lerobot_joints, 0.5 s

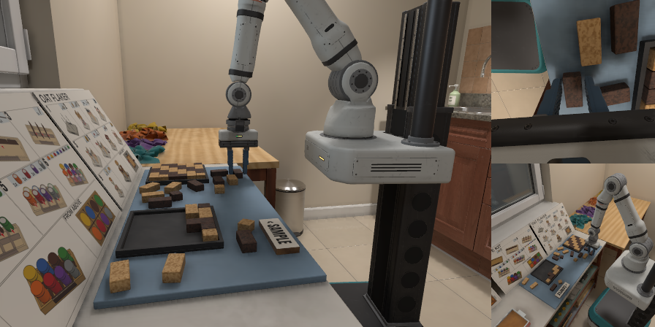R joints -2 32 140 1 9 -95, 395 14 36, 0 0 -100, 99 11 0, 31. Torso joints 488. Camera 432 945 278, -6 -97 -23, -100 6 1
{"j1.pos": -2.3, "j2.pos": 31.6, "j3.pos": 139.7, "j4.pos": 1.0, "j5.pos": 8.6, "j6.pos": -94.8, "grip.pos": 28, "t1.pos": 488.2}

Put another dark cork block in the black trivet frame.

{"j1.pos": -2.3, "j2.pos": 31.7, "j3.pos": 139.7, "j4.pos": 1.0, "j5.pos": 8.6, "j6.pos": -94.8, "grip.pos": 0, "t1.pos": 488.2}
